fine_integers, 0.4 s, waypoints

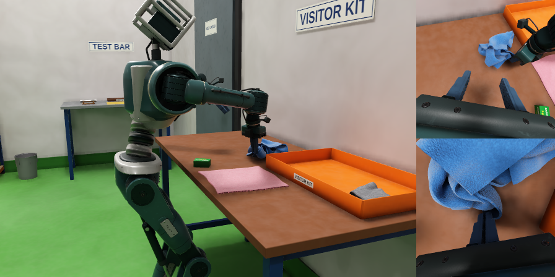R 496 67 47, 12 6 -99, 41 -91 0, 3. L 428 269 218, 57 -36 -74, -54 -84 0, 59. Base. Camera -229 -1385 434, 31 93 -20, 95 -32 -1
49615,6665,4650,-30333,-6564,-1949,276,42836,26875,21835,26423,-7845,10228,5876,0,0,0

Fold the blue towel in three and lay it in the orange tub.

51041,7232,13694,-30327,-5309,-3743,0,42835,26884,21825,26470,-7842,10182,5876,1,1,0
